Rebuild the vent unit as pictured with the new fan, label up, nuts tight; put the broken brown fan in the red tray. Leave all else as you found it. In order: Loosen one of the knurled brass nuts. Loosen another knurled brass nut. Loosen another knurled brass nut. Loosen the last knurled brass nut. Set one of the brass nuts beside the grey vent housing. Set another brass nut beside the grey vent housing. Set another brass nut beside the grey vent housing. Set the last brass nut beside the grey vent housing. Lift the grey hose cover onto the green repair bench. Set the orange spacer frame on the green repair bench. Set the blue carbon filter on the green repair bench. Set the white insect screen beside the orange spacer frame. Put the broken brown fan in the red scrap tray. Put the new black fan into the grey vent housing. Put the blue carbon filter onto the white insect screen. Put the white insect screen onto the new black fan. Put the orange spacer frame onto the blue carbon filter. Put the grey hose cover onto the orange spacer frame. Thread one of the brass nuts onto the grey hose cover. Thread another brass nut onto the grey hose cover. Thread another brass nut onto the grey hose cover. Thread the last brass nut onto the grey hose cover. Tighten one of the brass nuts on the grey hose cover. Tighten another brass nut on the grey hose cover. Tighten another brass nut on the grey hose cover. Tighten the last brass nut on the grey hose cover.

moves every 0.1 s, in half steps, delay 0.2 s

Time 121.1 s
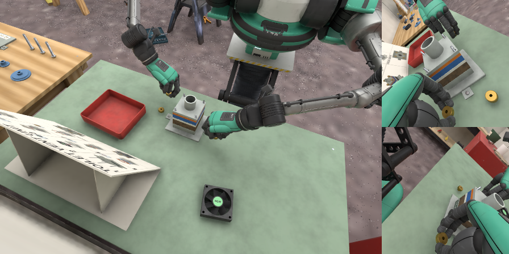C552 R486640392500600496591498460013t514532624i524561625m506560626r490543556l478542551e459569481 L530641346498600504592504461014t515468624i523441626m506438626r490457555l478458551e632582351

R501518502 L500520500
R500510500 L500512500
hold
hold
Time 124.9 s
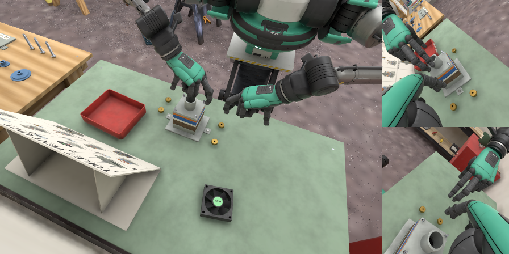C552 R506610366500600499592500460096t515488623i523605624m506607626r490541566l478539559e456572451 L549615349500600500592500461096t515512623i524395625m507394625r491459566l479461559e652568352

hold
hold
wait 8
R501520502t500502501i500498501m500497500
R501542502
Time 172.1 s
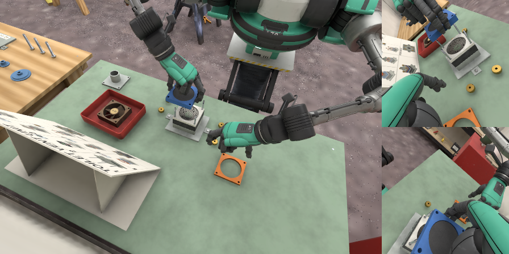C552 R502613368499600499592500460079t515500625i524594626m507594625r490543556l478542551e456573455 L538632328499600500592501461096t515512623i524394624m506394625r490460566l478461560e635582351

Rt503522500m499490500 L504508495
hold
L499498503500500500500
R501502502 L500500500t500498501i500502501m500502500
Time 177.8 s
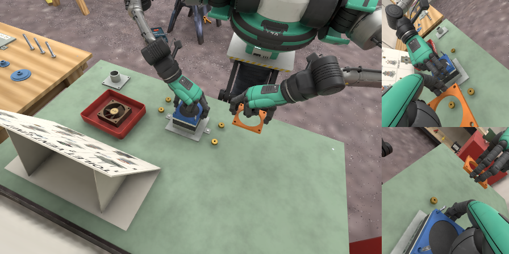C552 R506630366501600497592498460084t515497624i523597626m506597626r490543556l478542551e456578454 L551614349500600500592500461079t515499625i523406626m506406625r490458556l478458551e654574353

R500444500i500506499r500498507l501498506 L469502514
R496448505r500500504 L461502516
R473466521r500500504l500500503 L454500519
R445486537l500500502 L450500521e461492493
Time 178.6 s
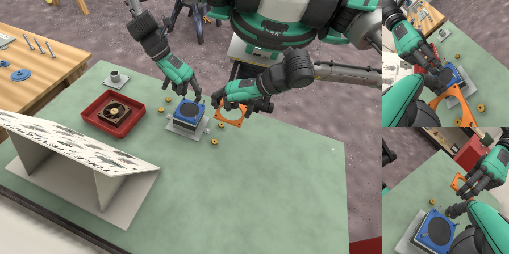C552 R492616376501600497592498460096t515488623i523606624m506606626r490541565l478539559e457571469 L535615355500600500592500461079t514499625i524406626m507405625r490457556l478458551e638573350

R386522577l500500501 L444502522e449496502
R388536576 L446500521
R388542576 L447500523
R388542576503498501500e508496520 L448500522
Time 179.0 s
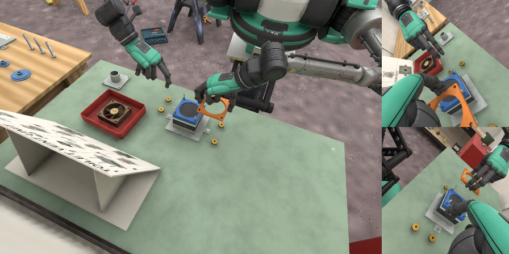C552 R471618391500600497592499460096t515488623i523606624m506606626r490540566l479539559e460567481 L524615360500600500592500461079t514499625i524406626m507405625r490457556l478458551e629572351

R390540575e504506512 L454500519
R394538573 L460500518t502478500m499510499
R407534564 L467500515
R427530551 L474502511
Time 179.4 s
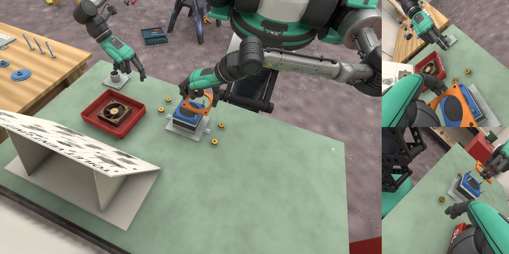C552 R447627408501600498592499461096t515488623i523606624m506606626r490540566l478539560e462566486 L513615364500600500592500461079t514499625i524406626m507405625r490457556l478458551e618572352

R460516527
R488504506 L496498502
hold
hold
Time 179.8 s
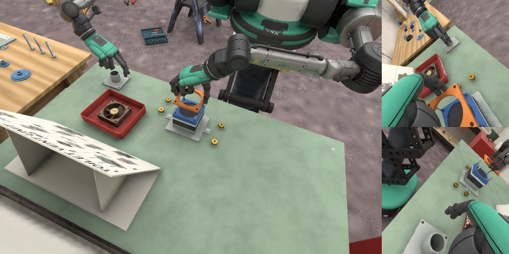C552 R431633419501600498592498461096t515488623i523606624m506606626r490540566l478539560e461567485 L507616367500600500592500461079t515499625i523406626m506406625r490457556l478458551e612572354

R500520500501498502500t500502501i500497501m500498500 L501512502497500504500
R497542499t500504501i500495502 L498524501497498506500
R497546499t500510502i500493502m500495500r500500498l501500498 L500524500
R499540498500498500500t500502501i500499501m500500499r500500501l501500500 L500518500
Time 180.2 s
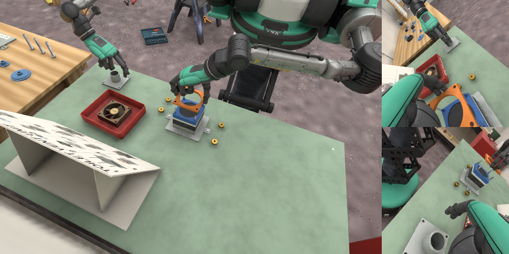C552 R431635419500600498592500461096t515488623i523605624m506606626r490540566l478539560e461567484 L507616367499600499592501461079t515499625i523406626m506406625r490457556l478458551e613572354

R500536500t500497500i500502500m500500499r500500501 L500514500
R501532502m500501500l500500501 L500512500
R501518502
R500506500
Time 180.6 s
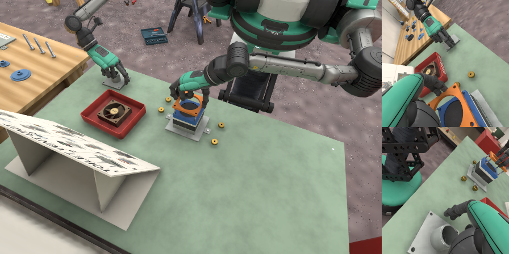C552 R430645418500600499593500462096t515491624i523602626m506603625r490540566l479539560e459569481 L507621367497600499593502462079t515500625i523406626m506406625r490457556l478458551e613575354

L501500502
hold
Rt500504501i500497500m500496500
Rt500509501i500491500m500491500 L500506500
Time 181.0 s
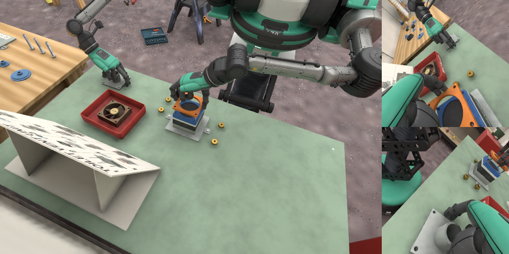C552 R430646418500600498593499462096t515490624i523603625m506603625r490540566l479539560e459569480 L507622367497600499593502462079t515500625i523406626m506406625r490457556l478458551e613575354

Rt500512501i500488500m500487501 L502514499
Ri500489500m500487501 L502516499
Rt500499501i501500500m500492501 L500514500
Rt500502501i500496501m500498500r500500499l500500499
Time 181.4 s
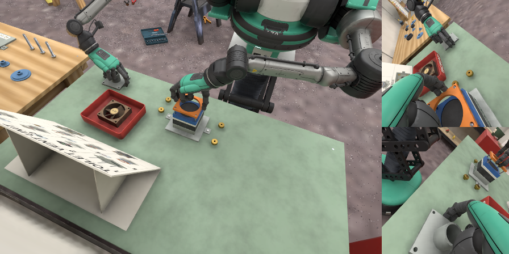C552 R431646418500600498593499463083t515498624i523594625m507597625r490540566l479539560e459569480 L508624367497600499593502462079t515499625i523406626m506406625r490457556l478458551e614577354

Rt500512502i499493501m500497500r500500497l500500497
Rt500519503i499489501m500493500
Rr500500497l501500497
Rt501518501i499488500m500492500r500500497
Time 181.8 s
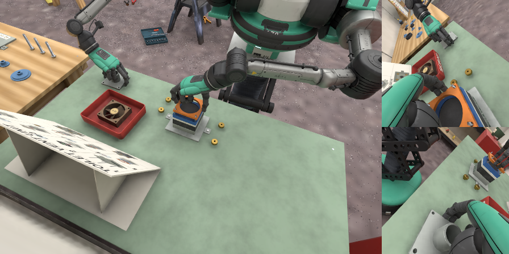C552 R430646418500600498593499462081t515498626i524593626m506595625r490540564l479539558e459569480 L508625367497600499593502462079t515500625i523406626m506406625r490457556l478458551e614577354

Rr500500497l501501498
R498500501r500500497l500500498
R498492501
R500480500t501519501m500492500r500501497l500500498
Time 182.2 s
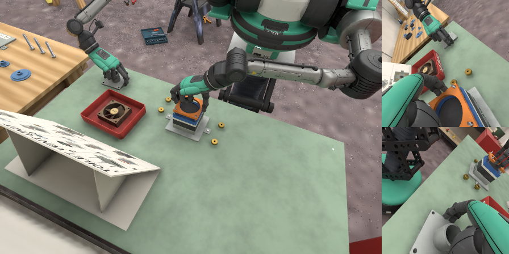C552 R430646418500600498593500462080t515498626i524592625m507594625r490540561l479540555e459569480 L508625367497600498593502462079t515500625i523406626m506406625r490457556l478458551e614577354

R502466499 L500504500500500500500
R504452498
R511440490m500493500r499501498l500501499
R532434466
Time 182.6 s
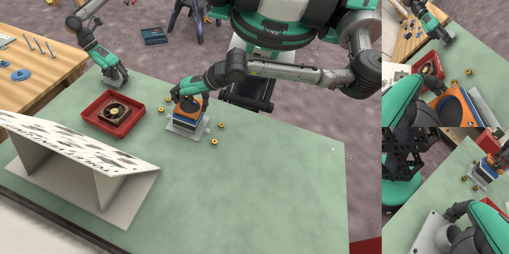C552 R431641418500600499593500462079t515498625i524592625m507593625r490541558l479540553e460568483 L507625367498600498593501462079t515500625i523406626m506406625r490457556l478458551e613577354

R558434438 Lt500478500
R576438420502502499500r500502499l500501499
R581444413
R583448412500502500500
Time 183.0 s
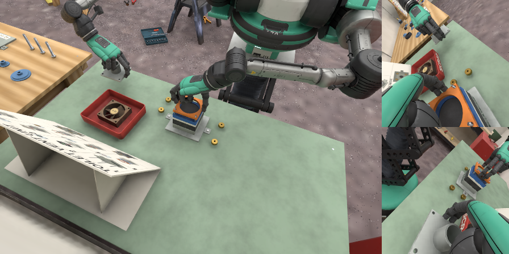C552 R439627409499600499593500462079t515498625i524592625m507593625r490542556l478541552e460567483 L507625367498600498593501462079t515500625i523406626m506406625r490457556l478458551e613577354

R582452415
R571460428499502498500
R553468446
R527482470
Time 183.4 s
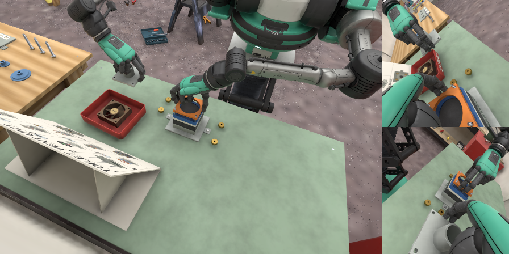C552 R457616390499600500592501461079t515498625i524592625m507593625r490543556l478542551e458569475 L508625367498600498593501462079t515500625i523406626m506406625r490457556l478458551e613577354

R509492491
hold
hold
hold
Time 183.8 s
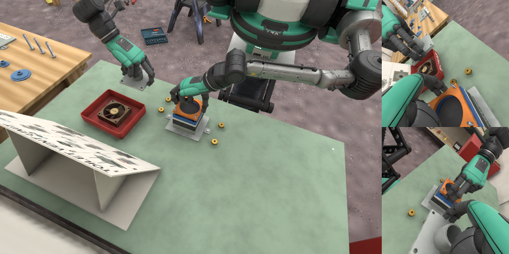C552 R463613385500600499592500460079t515498625i524592625m507593625r490543556l478542551e457570472 L507626367498600499593502462079t515500625i523406626m506406625r490457556l478458551e613577354

hold
R500502500
hold
hold
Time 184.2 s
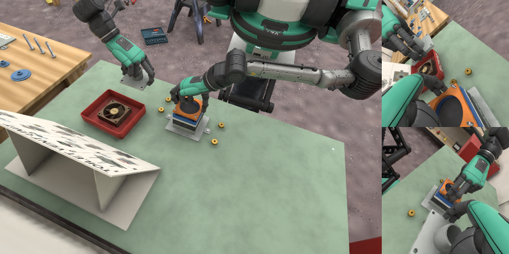C552 R463613385500600499592500460079t515498625i524592625m507593625r490543556l478542551e457570472 L507626367498600499593502462079t515500625i523406626m506406625r490457556l478458551e614577354

hold
L500508500e497498499
L498518501e497502499
hold
Rt502518502i499488501 L501502502
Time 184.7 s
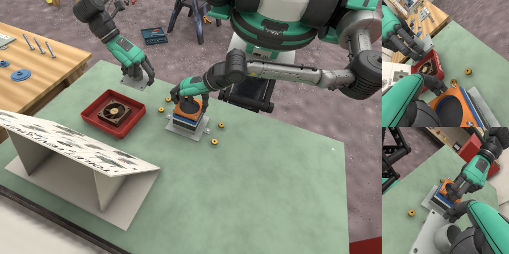C552 R463613385500600499592500460079t515498625i524592625m507593625r490543556l478542551e457570472 L507627367498600498593502462079t515500625i523406626m506406625r490457556l478458551e613577354

hold
hold
R500500500 Lt501483501i500510501m500507500
Lt500494500i500503500m500502500
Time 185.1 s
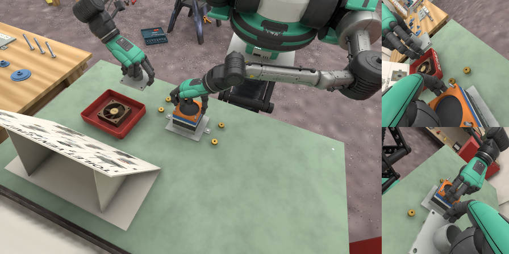C552 R463613385500600499592500460079t516498626i523592626m507592625r490543556l478542551e457570472 L507628367498600498593502462079t514500625i523406626m506406625r490457556l478458551e613577354

Lt500501500i500499500m500499500
R500498500498502501500 L500498500t500501500i500499500m500499500
L500494500t500501500i500498500m500498500
R501500502500498500500 L500488500t500502500i500498500m500498500
L500476500t500506500i500495500m500494500r500501501l500501501
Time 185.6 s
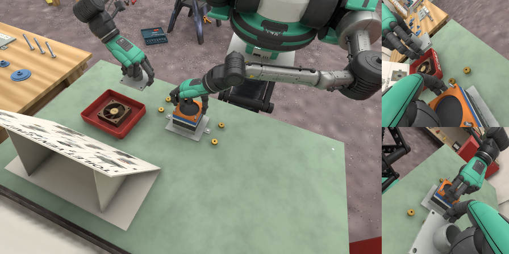C552 R462613385500600498591500460079t516498626i523592626m507592625r490543556l478542551e457570473 L507628367498600499593502462083t514502624i524404626m506404625r490457556l478458551e613577354

R500498500500502500500t500518501i499488500 L502466499t501509499i500491499m500490500r500501502l500500503
R500498500500502500500 L503462501t501507499m500492500r500502506l500501504
R506498499 L506464499r500501504l501502506
R534500487 L529476487r500503504
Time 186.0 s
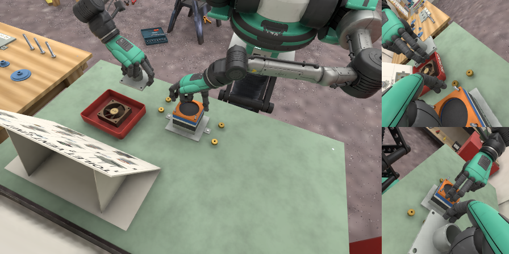C552 R462613385500600499592500460079t516498625i523592626m507592625r490543556l478542551e457570473 L507621367497600499593502462096t515511624i524395625m506394625r490459559l478459554e614575353

R567502472 L560488473r500502503l500500502e558494486
R597502457 L592492457502500499500r500501503l500500502e587498485
R616500449 L611492449503502496500e603502490
R624502447 L619492448e606504497
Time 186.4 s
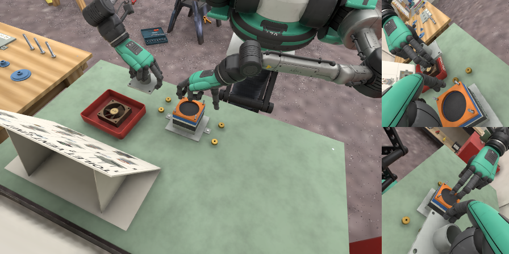C552 R475614379500600499592500460079t515498625i523591625m507592625r490543556l478542551e457571469 L519617362497600498593502462096t515512623i524394624m506394625r490461564l478460558e625573351

R620504449500500500500e497510437 L615490448r500499501l501501501e604504505
R604502458 L599492456r500499501e584502511
R582498467 L576494465503500496500r500499501e565500512
R544500482 L543498482
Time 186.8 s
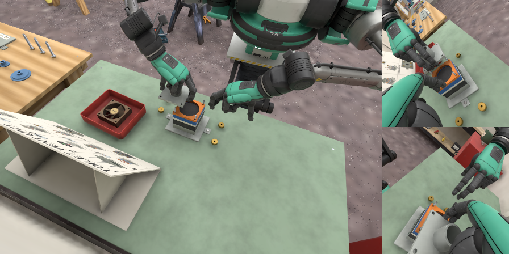C552 R500615368499600500592500460079t515498625i523591625m506592625r490543556l478542551e456573456 L543616351498600499592501462096t515512623i524394624m506394625r490460565l479461560e647574352

L513500495
R498500501 L500498500
hold
L497500499t500498501i500503501m500503500
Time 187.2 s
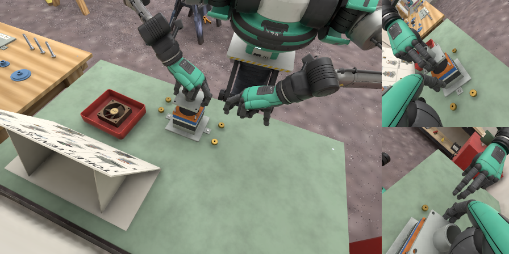C552 R506615366500600499592500460079t515498625i523591625m506592625r490543556l478542551e456574452 L549615349499600500592501462096t515512623i524394624m506394625r490460566l479461560e652574352

R502510499496500500500 L488500499t500492501i500508501m500509500
R503520496492502497500 L476500497t500488501i500511501m500512500
R501520497 L460498496t500487501i500511500m500512500
R500518500497500499500 L448500495i500510499m500512500
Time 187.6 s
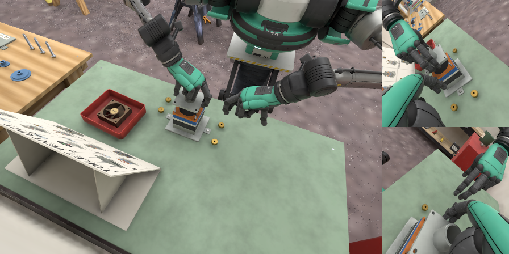C552 R507617365500600496591498459079t515498625i523591625m507592625r490543556l478542551e456575453 L546615348500600500592500462088t515506624i523403626m506402625r490460566l479461560e649574352

R500516500 L441508494i500511499m500512500
R500512500 L438518494t500497498i500512500m500512500
L452536493t500492499i500511500m500511500
L470552495t500490499i500505500m500505500e474518502
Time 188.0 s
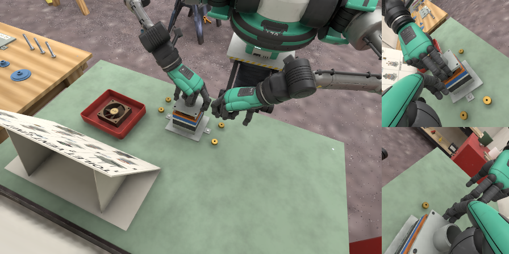C552 R506621365501600495591497459079t515498625i523591625m507592625r490543556l478542551e456576453 L534617347500600501592500462063t515496625i523418625m506418625r490460566l479461560e636575350

L487560497t500489500i500504500m500504500e490520503
L497560499t500497500i500503500m500503500l500500499e499526503
R501500502 L502560499i500501500m500501500e502528504
L502554499t500501500e502526504
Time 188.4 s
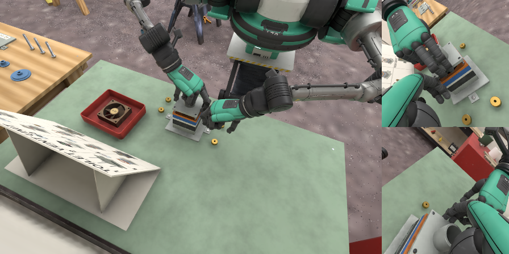C552 R506621365501600495591497459079t515498625i523591625m507592625r490543556l478542551e456575453 L530628346500600501592500462046t515485624i523424625m506424625r490460566l479461560e632578351

L502544499t500491499i500503500m500503499r500500499e500520504
L502534499t500498500i500500501m501500500r500500501e499516503
L500516500t500496500i500502500m500502500r500499500e501506502
Lt500501501i500499500m500498501r500500501
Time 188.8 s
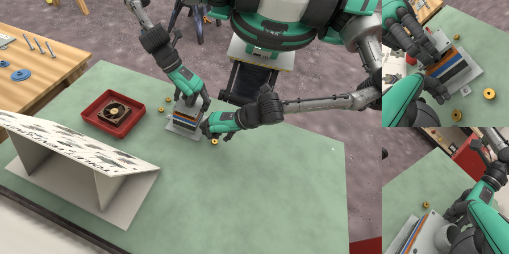C552 R506621365501600495591497459079t515498625i523591625m507592625r490543556l478542551e456576454 L530639346500600500592500462040t515481624i523426625m506426625r490460565l479461559e632584352

hold
hold
R500506500 Li500499500
R502514499t499518502
R502518499
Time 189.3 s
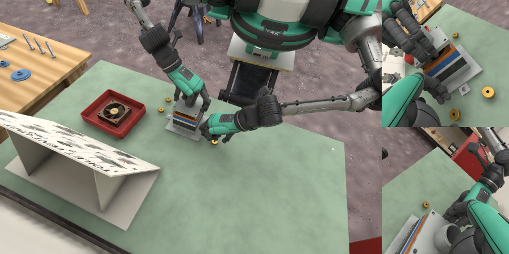C552 R506621365501600495591497459079t515498625i523591625m507592625r490543556l478542551e456576454 L530640346500600500592500462042t515482625i523426625m506425626r490460566l479461559e632585352

R500518500
hold
hold
Rt502518502m500494500
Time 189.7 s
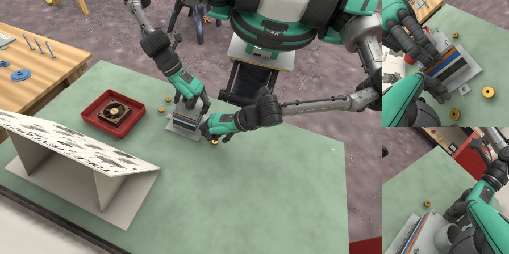C552 R507624365501600495591497459079t514497625i523591625m507592625r490543556l478542551e456576453 L530640346500600500592500462042t515482625i523425625m506425626r490460566l479461559e632585352

hold
R499506503499500498500
R502508504498500496500
R503510505497502495500
R502510504499502494500
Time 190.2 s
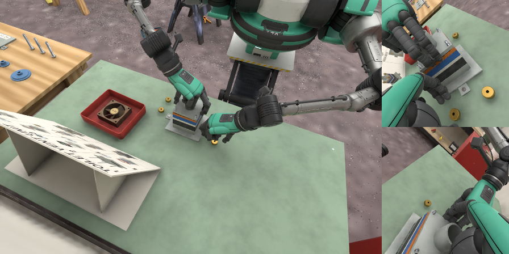C552 R507624365500600494591497459080t514497625i523591625m507592625r490543556l478542551e456576454 L530640346500600500592500462042t515482625i523425625m506425626r490460566l479461559e632585352

R501506502500500496500
R497504499t503519502
R495502498
R495502498
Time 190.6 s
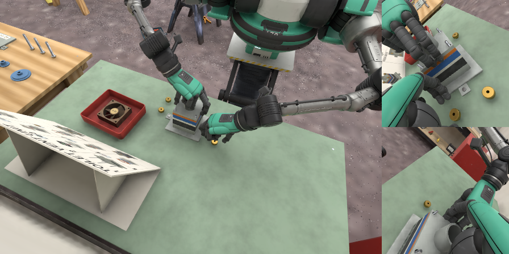C552 R507625365503600493591494459080t514497625i523591625m506592625r490543556l478542551e456576455 L530640346500600500592500462042t515482625i523425625m506425626r490460566l479461559e632585352

hold
R500504500
R503504501
hold
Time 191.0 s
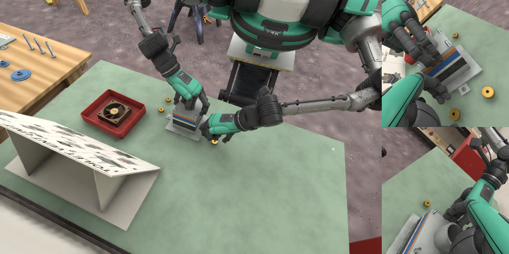C552 R506625365503600493591494459080t515497625i524591625m507592625r490543556l478542551e456576455 L530640346500600500592500462042t515482625i523425625m506425626r490460566l479461559e632585352

R501502502
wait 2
Rt501509501i500494501m500497500
Rt500501500i500500501m500500501
Rt500499500i500501500m500501500
Rt500499500i500501500m500502500
R501496502t500499500i500502500m500502500
R501486502t500498500i500503500m500503500
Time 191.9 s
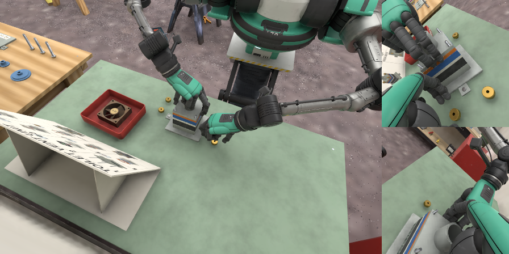C552 R506625365503600493591494459083t515495625i523593626m507594626r490543556l478542551e456576455 L530640346500600500592500462042t515482625i523425625m506425626r490460566l479461559e632585352

R500466500t501495499i500509500m500512500r500498504l501498502
R500446500t500495498i500509499r500499504l501497503
R502438499t500496499i500507499r500498507l500499505
R502442499i500503499l500500504
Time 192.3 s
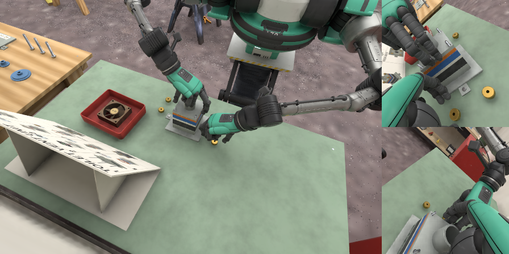C552 R507620365503600493591494459095t515491624i524601626m507602626r490542558l478540552e456575455 L530640346500600500592500462042t515482625i523425625m506425626r490460566l479461559e632585352

R501466502t500498500r500500503l500500502
R498488501r500500502l500500502
Rr500500502
R500500500l501500502
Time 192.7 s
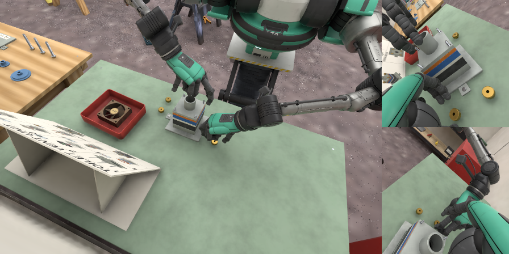C552 R507611366503600493591494459096t515488623i524606624m507606626r490541563l478539557e456574454 L530640346500600500592500462042t515482625i523425625m506425626r490460566l479461559e632585352

R499500503t500504502i500497501m500497500r500500502l501500502
R488502520t500510501i500492501m500492499
R473504539501500502500t500512501i500489501m500489500
R457508560504498503500t500512500i500488500m500488500
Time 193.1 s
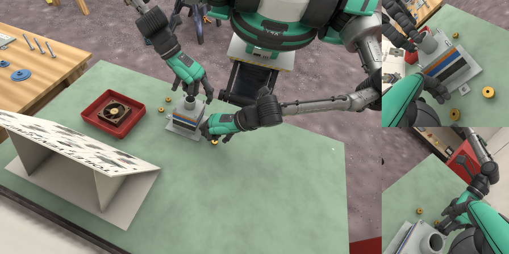C552 R506611367503600494591494459094t515493624i524602625m507603625r490541566l479539559e456574456 L530640346500600500592500462042t515482625i523425625m506425626r490460566l479461559e632585352

R446510578506498503500t500512500i500489500m500488500
R440516585506498503500t500512500i500489500m500488500
R441524582506498503500t500514500i500489500m500488500
R454546564t500505500i500489500m500488500
